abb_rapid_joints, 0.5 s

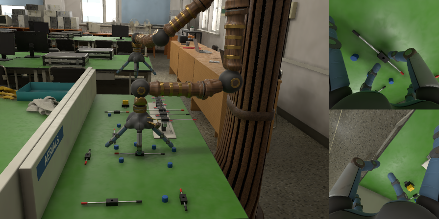R joints -1 45 74 73 -43 -89 -156, 605 -642 164, 0 -1 -100, 0 100 -1, 39, tips 0 -30 179, 145 0 157, 0 29 179, -145 0 159. L joints -25 -9 39 99 5 -92 -98, 464 382 37, 0 0 -100, -9 100 0, 38, tips 0 29 179, 146 0 158, 0 -29 179, -144 0 159. Torso joints 636. Base. Camera 339 1572 624, 1 -95 -31, -100 -3 4
T_ROB_R: MoveAbsJ [-0.9,44.9,73.6,73.1,-42.7,-88.8,-155.7], vmax, fine, tool0;
T_ROB_R: g_MoveTo 39.3;
T_ROB_R: Set_thumb [0.0,-29.6,179.0];
T_ROB_R: Set_index [145.5,0.0,157.4];
T_ROB_R: Set_middle [0.0,29.3,178.8];
T_ROB_R: Set_ring [-145.0,0.0,158.6];
T_ROB_L: MoveAbsJ [-24.7,-8.5,39.1,98.7,5.5,-92.0,-98.5], vmax, fine, tool0;
T_ROB_L: g_MoveTo 37.7;
T_ROB_L: Set_thumb [0.0,28.5,178.7];
T_ROB_L: Set_index [145.5,0.0,157.9];
T_ROB_L: Set_middle [0.1,-28.8,178.6];
T_ROB_L: Set_ring [-144.3,0.4,159.2];
Set_torso [636.3];
Set_base [0.0,0.0,0.0];

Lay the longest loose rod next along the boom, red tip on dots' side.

T_ROB_R: g_MoveTo 38.7;
T_ROB_R: Set_thumb [0.0,-29.8,178.7];
T_ROB_R: Set_index [145.8,0.0,157.2];
T_ROB_R: Set_middle [0.0,29.3,178.5];
T_ROB_R: Set_ring [-146.1,0.0,157.8];
T_ROB_L: MoveAbsJ [-24.8,-8.4,39.0,98.6,5.4,-92.0,-98.3], vmax, fine, tool0;
T_ROB_L: g_MoveTo 37.1;
T_ROB_L: Set_thumb [0.0,27.7,178.1];
T_ROB_L: Set_index [145.5,0.0,158.0];
T_ROB_L: Set_middle [0.1,-29.5,178.1];
T_ROB_L: Set_ring [-146.8,0.3,156.7];
Set_base [0.1,0.0,0.0];
